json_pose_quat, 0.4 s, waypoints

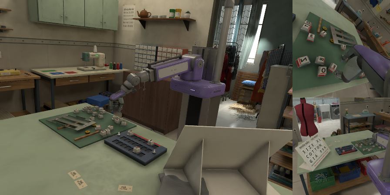R 628 -135 73, 0 0 -100, 91 -41 0, 14, tips 15 25 122, 15 71 123, 7 36 87, -9 31 79, -18 32 70. Base. Camera 1357 857 518, -68 -68 -27, -72 69 8
{"arm": {"position": [0.628, -0.135, 0.073], "rotation": [0.000, 0.841, 0.542, 0.000], "gripper": 0.014, "thumb": [0.015, 0.025, 0.122], "index": [0.015, 0.071, 0.123], "middle": [0.007, 0.036, 0.087], "ring": [-0.009, 0.031, 0.079], "little": [-0.018, 0.032, 0.070]}, "base": [0.000, 0.000, 0.000]}

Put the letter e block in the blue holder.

{"arm": {"position": [0.631, -0.131, 0.033], "rotation": [0.000, 0.843, 0.538, -0.001], "ring": [-0.009, 0.031, 0.078], "little": [-0.018, 0.033, 0.071]}, "base": [0.000, 0.000, -0.001]}
